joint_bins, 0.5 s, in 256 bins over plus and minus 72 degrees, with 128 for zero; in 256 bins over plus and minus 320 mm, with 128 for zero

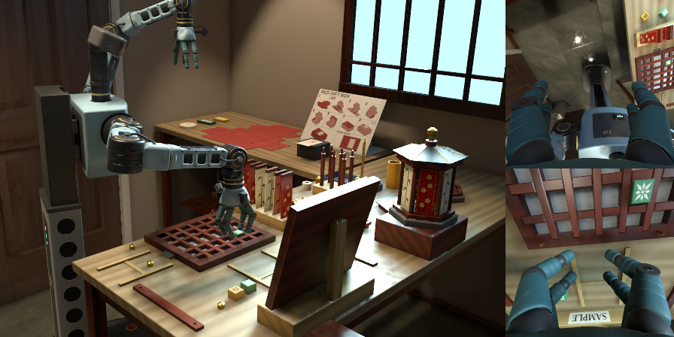R joints 74 111 -81 116 88 -81 -7, 313 -521 95, 3 -7 -100, 98 22 1, 41, tips 19 -28 131, 19 29 131, -19 28 131, -19 -28 132. L joints 164 11 -135 63 -20 111 -54, 396 113 503, 0 0 -100, 0 -100 0, 112, tips 19 66 131, 19 -66 131, -19 -66 131, -19 66 131. Torso joints 666. Base. Camera -323 -1882 765, 43 85 -30, 89 -45 2

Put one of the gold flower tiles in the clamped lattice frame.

128 132 124 106 126 124 171 93 128 128 128 128 128 128 128 128 128 128 128 128 128 128 128 128 128 128 128 255 128 128 128 128 128 128 128 128 128 128 128 128 128 128 128 128
